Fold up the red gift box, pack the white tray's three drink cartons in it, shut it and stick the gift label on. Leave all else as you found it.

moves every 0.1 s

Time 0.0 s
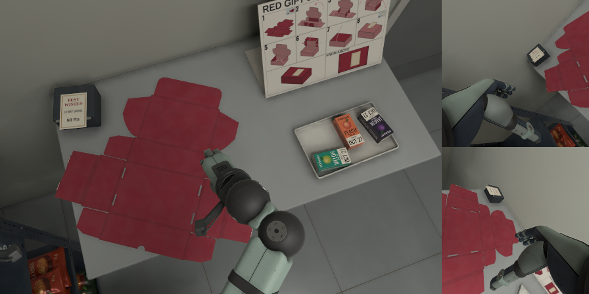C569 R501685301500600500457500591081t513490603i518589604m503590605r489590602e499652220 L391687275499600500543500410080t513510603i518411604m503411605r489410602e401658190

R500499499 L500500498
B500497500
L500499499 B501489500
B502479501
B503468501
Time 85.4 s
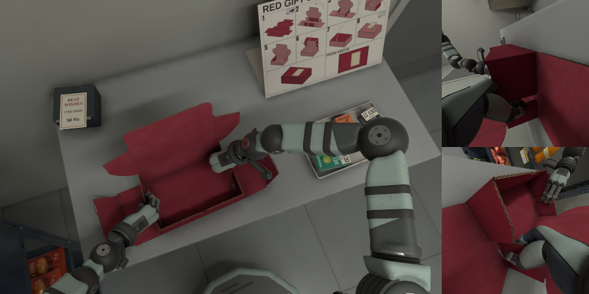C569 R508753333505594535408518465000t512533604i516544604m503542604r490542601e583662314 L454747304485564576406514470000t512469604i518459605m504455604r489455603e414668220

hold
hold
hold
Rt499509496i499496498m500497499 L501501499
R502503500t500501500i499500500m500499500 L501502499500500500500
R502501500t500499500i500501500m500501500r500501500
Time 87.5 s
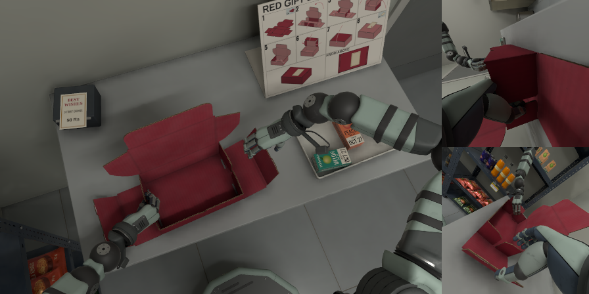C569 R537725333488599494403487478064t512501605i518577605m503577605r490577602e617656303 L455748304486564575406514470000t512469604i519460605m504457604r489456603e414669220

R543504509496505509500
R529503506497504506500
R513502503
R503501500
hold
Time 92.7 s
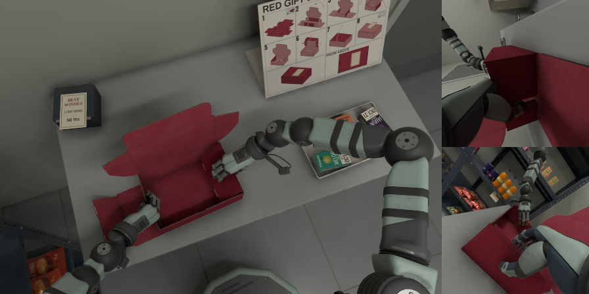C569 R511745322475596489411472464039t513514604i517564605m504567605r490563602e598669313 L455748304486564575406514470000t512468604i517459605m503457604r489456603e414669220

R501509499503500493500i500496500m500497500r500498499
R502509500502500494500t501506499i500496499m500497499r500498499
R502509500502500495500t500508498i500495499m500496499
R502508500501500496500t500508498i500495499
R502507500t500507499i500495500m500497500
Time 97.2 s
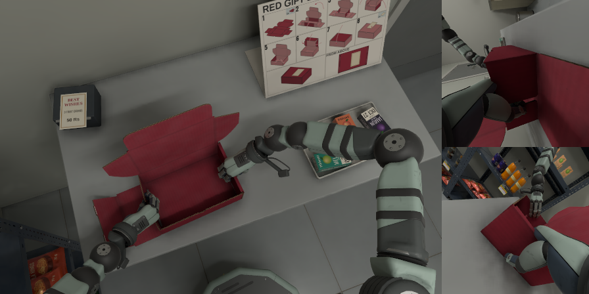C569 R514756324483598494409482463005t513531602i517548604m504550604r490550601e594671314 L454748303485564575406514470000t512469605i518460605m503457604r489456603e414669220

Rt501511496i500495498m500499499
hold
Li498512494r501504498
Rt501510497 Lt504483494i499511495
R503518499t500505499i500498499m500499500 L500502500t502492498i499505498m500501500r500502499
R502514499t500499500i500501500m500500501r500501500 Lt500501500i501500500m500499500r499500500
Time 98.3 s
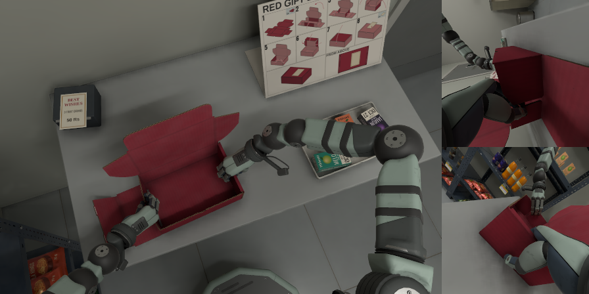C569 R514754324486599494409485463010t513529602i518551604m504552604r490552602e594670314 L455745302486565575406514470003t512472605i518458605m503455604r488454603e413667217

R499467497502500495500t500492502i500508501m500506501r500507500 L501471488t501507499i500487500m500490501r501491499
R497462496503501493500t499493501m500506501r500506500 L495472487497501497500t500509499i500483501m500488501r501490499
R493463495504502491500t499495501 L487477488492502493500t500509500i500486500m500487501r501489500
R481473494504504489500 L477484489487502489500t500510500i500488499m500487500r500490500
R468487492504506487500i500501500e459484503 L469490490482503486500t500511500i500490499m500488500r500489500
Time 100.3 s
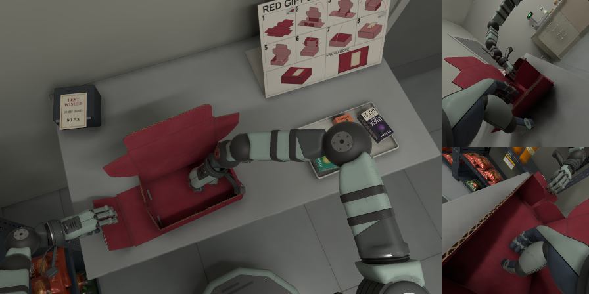C569 R496756318518598505405519476024t512520604i517555604m504557604r490560602e566664313 L428746287539590518419543460052t513493604i518428605m503429605r489428602e413674218

Ri500513503m500508503
Ri500514503
Ri500515503m499509503
Ri500515503
Ri500516502 L500500502
Ri500517502m499509503
Ri501518501
hold
Ri501519501
Rm500509502 L501499501t500497500i500502500m500502500r500502500
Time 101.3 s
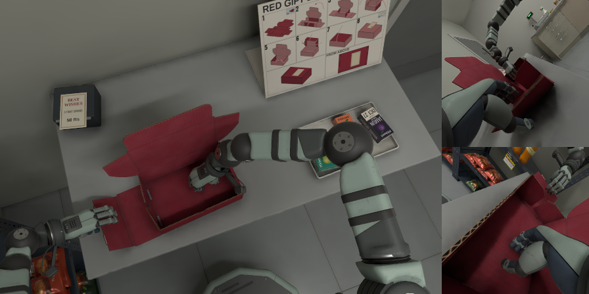C569 R496756318518598505405519476026t512520604i518556605m503559605r490560602e566664313 L427746288539590518419543460052t513493604i518428605m503429605r489428602e413675218

R506512499i500520501 L502498502499500502500t500495500i500505500m500505500r500505500
L503498502498500504500t500495500
Ri500520501 L504498502498500505500t500495500i500505500m500505500r500505500
Ri500520501m499508503 L504498502498500505500t500496500i500505500m500505500r500505500
Rm499507503 L504498502498500504500t500496500i500505500m500505500r500505500
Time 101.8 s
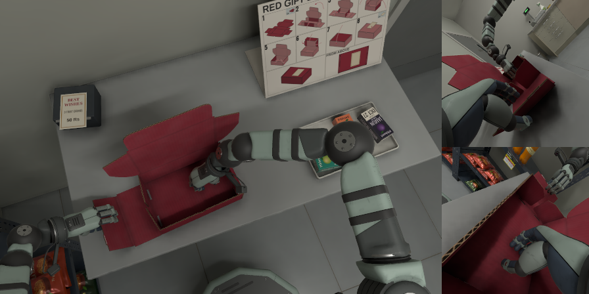C569 R497756319518598505405519476028t512520604i518558605m503561605r490560602e566663313 L429745288533593515416536459039t513487604i518435606m503435605r490435602e414670219

Ri500520501 L504498502498500504500t500496500i500505500m500505500r500505500
L503498502498500504500t500496500i500506500m500505500r500505500
Ri500521501 L503498502498501504500t500496500i500506500m500505500r500505500
Rm499506503 L503498502498500505500t500496500i500506500m500505500r500505500
Ri501521501 L504498502498500505500t500496500i500506500m500505500r500505500
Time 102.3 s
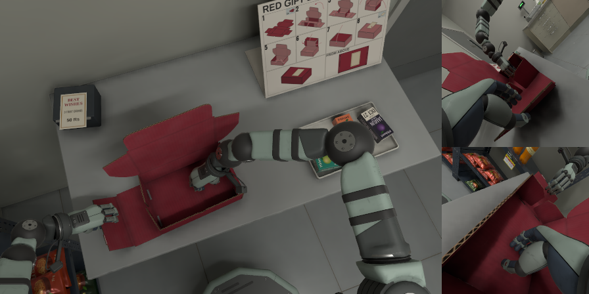C569 R497756319518598505405519476028t512520604i517558605m503561605r490560602e566663313 L430744289525596512414528458026t513482605i518443606m503443605r490442602e415664221

Ri501522501 L504498502498500504500t500495500i500506500m500505500r500506500
L503499502498500504500t500495500i500506500m500505500r500506500
Rm500505503 L503498502498500505500t500499500i500506500m500505500r500506500
L504498502498500505500t500501500i500506500m500505500r500506500
L504498502498500504500i500506500m500505500r500506500
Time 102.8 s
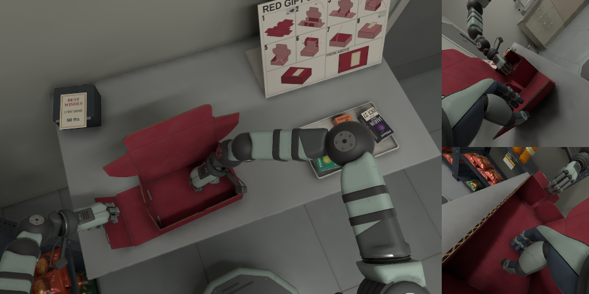C569 R497756319518598505405519476028t512520604i518559605m504561606r490560602e566663314 L431743290517598508412519457015t513479605i518452606m503450605r490451603e416659223

L504499502498500504500i500506500m500505500r500506500
Rm499505502 L503498502498500504500m500505500r500505500
L504496502498500505500t500496500m500503500
L508491504498500506500t501489498i499505498m500501499r500505499e505487503
Rm499504502 L512486506498500506500t502479494i499509496m500502498e506484503
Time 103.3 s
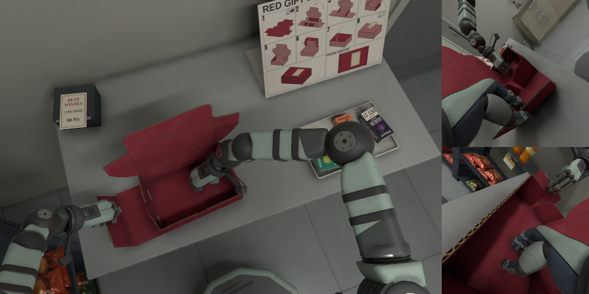C569 R497756319518598505405519476028t512520604i518559605m503561606r490560602e566663313 L433741290510599504411511456008t513479605i518460605m503456605r489458603e418653225

L516481507497501506500t503473489i499512493m501505496r500503500e509480505
L517478508497501507500t502475489i499511494
Ri501522500 L518478508497500507500t502475489i498515492m500506498r501504498
L519479508497500506500t502477491i498517491m500505499r502507496
L520481509497500506500
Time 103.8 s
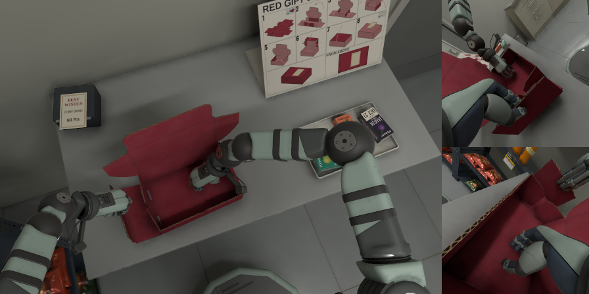C569 R497756319518598505405518476028t512520604i517559605m503561606r490560602e566663314 L441731294497600499410497456000t513471603i517461604m503460603r489460603e424642228

L521483509497500507500t503477490
Rm499503501 L524486510497500509500
L526489511496500509500
L527493511496500509500
Ri502522500 L526496510496500509500
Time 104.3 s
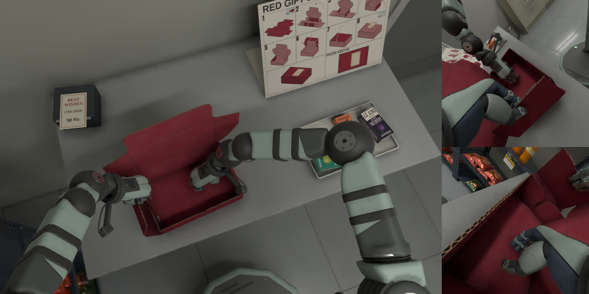C569 R497756319518598505405518476028t512520604i518559605m503561605r490560602e566663314 L454723300481598492412479457000t513471604i518462604m504460603r490460602e436633237

L520497508497500507500
L514498505498500505500
Ri501522500m500502501 L506499502
hold
hold
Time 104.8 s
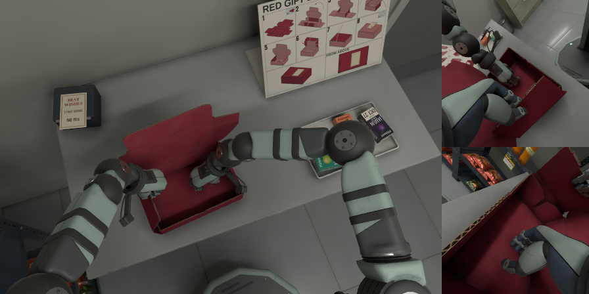C569 R497756319518598505405518476028t512520604i518560605m503561605r490560602e566663314 L460722302473596488414470458000t513471604i518462604m504460603r490460602e443631242

R505513498m500501501 L493501497502499496500t502484494i498511495m500503498r501504498
R506512498 L487501495503499493500t500496499i499503499m500501500r500501500
Ri500521500 L484501493503500492500t500501500i500499500m500499500r500499500
L484500493503500492500
Rm500500501 L484498493503500493500m500499500r500499500
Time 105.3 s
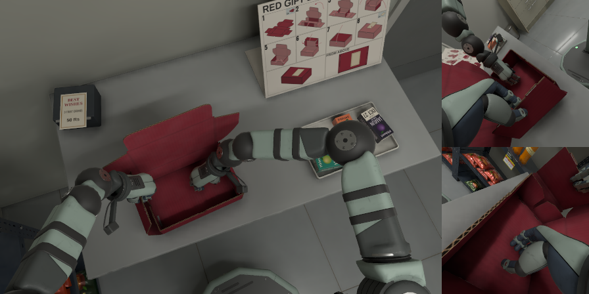C569 R497756319518598505405518476029t512520604i518561605m503561606r490560602e567663314 L454723300483598493412482457001t513474604i518461604m504460604r490459603e435633236

Rm500499501 L484494494503499493500t500500499i500498501m500498500r500498500
Ri500520501 L484484494502499495500t500502499i500495501m500496500r500496500
Ri500519501 L483476493502499496500t500506500i501487501m500490501r500490500
Rm500499501 L480481490502497494500t500509500i500482501m500486501r500487500
Rm501499500 L477491486503494490500t500510501i500482500m500486501r500485500e477511471
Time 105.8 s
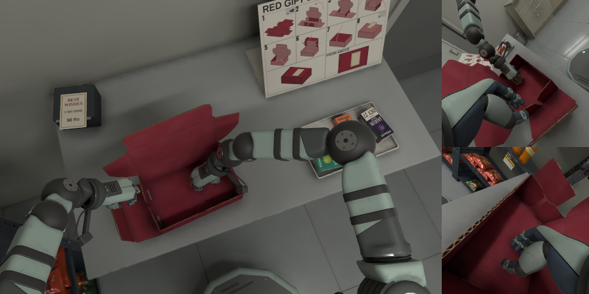C569 R497756319517598505405518476029t512520604i517561606m503561606r490560602e567663314 L446715295494600498412494454016t513479604i518452606m504450604r490450602e428632225

L473500483504491487500t500511501i500484500m500486501r500485500e472520466
Ri501518499 L470506482505490486500t500511501i500487500m500487501r500490500
Rm500500499 L471511481505490485500t500511500i500488500m500488500r500489500
Ri501518500 L474517482505491485500t500511500i500489500m500488500r500488500
L478529486504493487500t500511500i500489500m500489500r500487500
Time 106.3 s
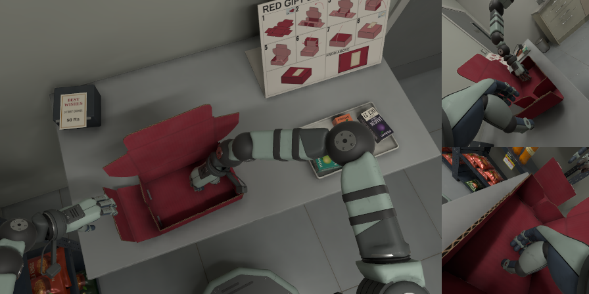C569 R497756319518598505405518476028t512520604i518560605m504559605r490560602e567663314 L433719285520598509423521440053t512496605i518430606m504430605r490431603e415646206

Ri501518501 L483540490504495488500t500507500
L492544496504497488500t500502500
Ri501517501 L501541501505499488500t500499500
L513530506507502487500t500498500
L522518510509504486500t500497500
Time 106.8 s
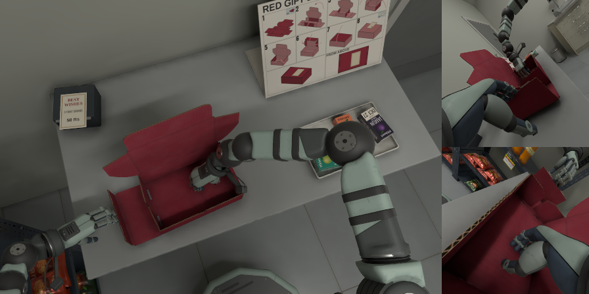C569 R497756319518598505405519476028t512520604i518560605m504560605r490560602e567663314 L431738284542589519432544441066t512501605i518422606m503423605r489422603e411667207

L527509513509506486500
Ri501517502 L529505514509506487500
L530501514509505489500i499501499
L530497514508505492500
Ri500517501 L530494515506505496500
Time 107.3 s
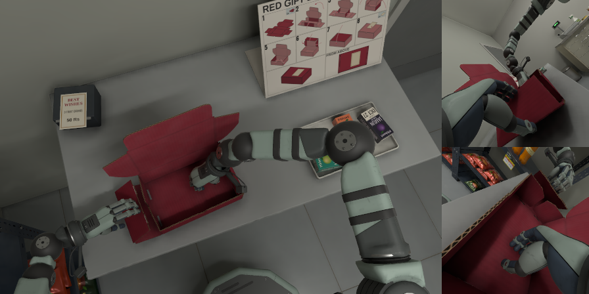C569 R497756319518598505405518476028t512520604i518559606m504560605r490560602e567663314 L446739292561574528439567458064t513499605i517423605m503422605r490422603e413682214

L530493515504504498500
L530492514503503501500i501500501
L529492513502503503500
L521494510501502503500
L512496506500501502500t500499500
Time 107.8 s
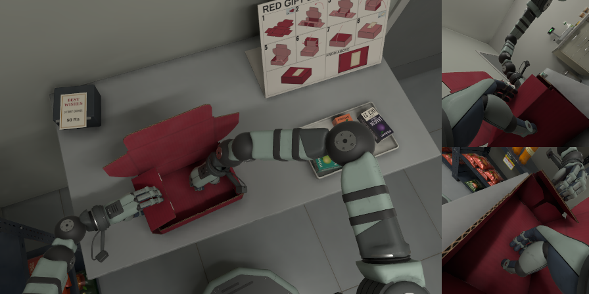C569 R497756319518598505405518476028t512520604i517559606m504560605r490560602e567663314 L460735299562574528435568465066t513501605i518423606m504422605r490422603e415680221

Ri501517500 Lt500494501i500504500m500502500r500504500
L502499501t500492501r500505500
hold
L501500501i500502500m500502500r500503500
Lt500495500
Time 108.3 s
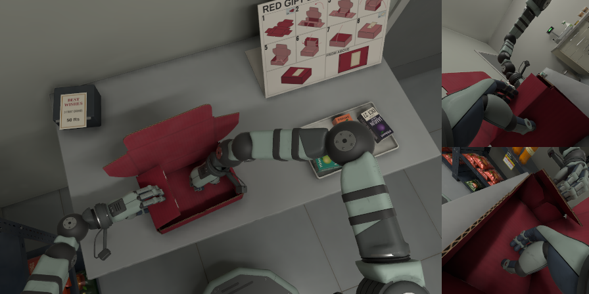C569 R497756319518598505405518476028t512520604i518560605m504560605r490560602e567663314 L461735299561574528435567465059t513496605i518426606m504424605r490427603e415679221

Ri501517501 Lt500495500i500502500
Lm500501500r500502500
Lt500498500m500501500
Lr500502500
L502501501499500502500t500495500i500502500m500502500
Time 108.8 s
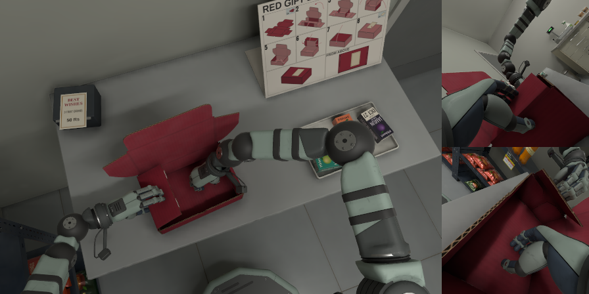C569 R497756319518598505405518476028t512520604i518560605m504560605r490560602e567663314 L461735299561574528435567465056t513495605i518427606m504425605r490429603e415679222

R506510498 L503503502497500507500e499490502
L504506503496501512500i500502500m500502500r500501500
R506510498i501516501 L503507503495501514500t500495500i500503500m500503500r500502500
L504507503495501514500
Ri501515501 L503508502495501514500t500495500i500503500m500503500r500502500
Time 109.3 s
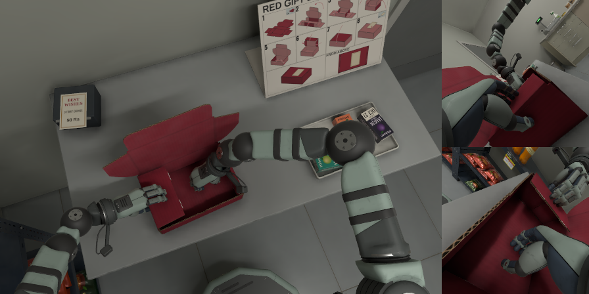C569 R497756319518598505405519476028t512520604i518561605m504560605r490560602e567663314 L461738300548585522424553462051t513491605i518429606m504427605r490431603e416670225

L502508501494501513500t500495499i500503500m500503500r500502500
Ri501514501 L502509501494500512500i500504500r500503500
L502509501495500511500t500495499i500505499m500504499r500504500
L501509500496500510500t500494500i499505500m500504500r500502499
Ri501513502 L501509500497500509500t500494500i499505500m500504500r500502499
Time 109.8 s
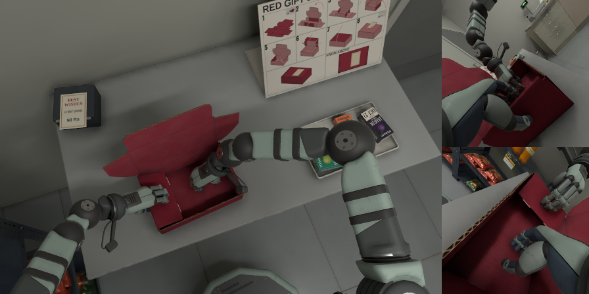C569 R497756319518598505405519476029t512520604i517561605m504560605r490560602e567663314 L461742300527596512414529458041t513487604i518434605m504432605r490435602e420662231

L500509500497500508500t500494499m500504500
L499509500497500506500t500494499i500505499m500504499
Ri502513501 L499509499498500505500t500494499
Ri502512501 L498508499498500505500i500505500m500503500
L499508499498500504500t500494499i500504500
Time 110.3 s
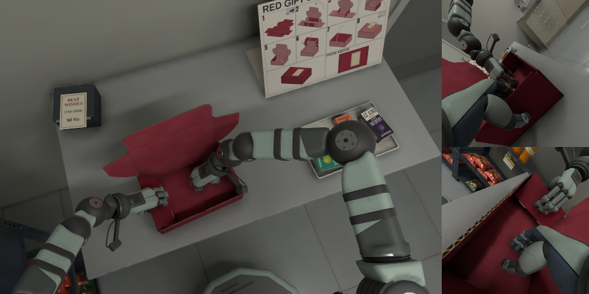C569 R497756319518598505405518476028t512520604i518561606m504560605r490560602e567663314 L460746300516598508412518457032t513482604i517438605m504437604r490436602e422659234

L499507500t500494499i500505499m500503500
Ri501512500 L498507499t500493499i500506499m500504500r500501500
L497507499t500492499i500507499
Ri501511500 L496508499t501492499i500507499m500504500
R505510498 L496508498t501491498i500508498m500504499r500501500
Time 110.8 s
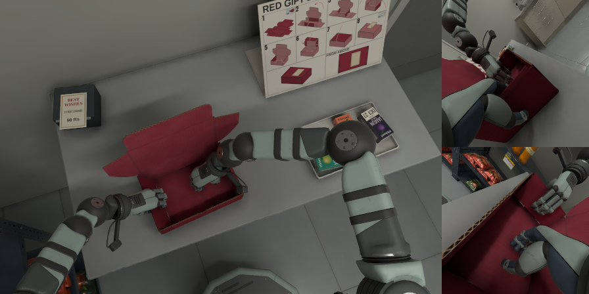C569 R497756319518598505405519476029t512520604i518562605m504560605r490560602e567663314 L459749299514599506411515457023t513476603i518441605m504440605r490437602e423660235

Ri501510501 L497508498t501491498i500510498m500505499
Ri501509501 L497507498t500491498i500510498m500506499r500501500
L498506499500500500500t500491498i500510498r500502500
Ri501508501 Lt501490498i499510498m500505499
L499504499t501489497i499511498m500505499r500502500
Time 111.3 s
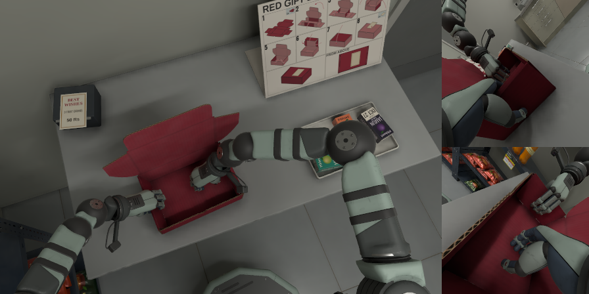C569 R497756319518598505405519476029t512520604i518562605m504560605r490560602e567663314 L458751299514599507411516457015t513473603i518445604m504444604r490439602e422661235

Ri501508502 Lt501488496i499511497m500506498r500502500
Ri501507502 Lt501486495i500512496m500506498r500502500
Lt501485495i500512496m500506498r500502500
Lt502485495i500512496m500506498r500502500
Lt502484494i499513496m500507498r500502500
